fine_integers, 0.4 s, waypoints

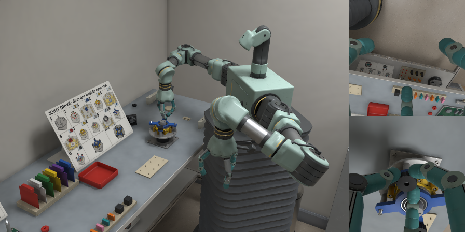R 338 -337 115, 0 0 -100, -43 90 0, 21, tips 0 -18 146, 17 2 145, -10 17 146. L 327 391 269, 0 0 -100, 1 100 0, 92, tips 0 54 147, 47 -27 147, -46 -27 146. Base. Camera 731 1305 1004, -23 -85 -47, -97 25 1
33819,-33671,11528,6883,-30646,-46,2118,0,-1804,14591,1733,155,14531,-1038,1747,14564,32724,39093,26853,-93,-31412,-30,9159,0,5367,14706,4682,-2719,14680,-4639,-2680,14643,0,0,0

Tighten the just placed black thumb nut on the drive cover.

33870,-33630,11533,8377,-30298,-49,504,0,-414,13888,-642,877,13609,-199,-1075,13467,32699,39164,26830,-88,-31411,-16,9172,0,5383,14706,4653,-2695,14680,-4673,-2688,14643,-3,11,4
